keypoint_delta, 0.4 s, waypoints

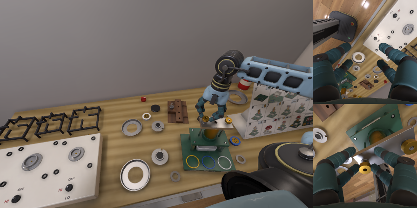R 209 432 360, -5 100 -8, 85 0 -53, 31, tips 19 -24 131, 19 24 131, -19 18 129, -19 -18 129. L -331 245 24, 0 100 0, -74 0 67, 49, tips 19 33 131, 19 -33 131, -19 -33 131, -19 33 131. Base. Head -29 46. Camera 669, 0 72 70, 100 0 0

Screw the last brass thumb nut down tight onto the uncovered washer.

R500500500504500498496500502t500500500i500500500m500491498r500508498 L500500500497500503504500497t500500500i500500500m500500500r500500500 B500500500 E501500
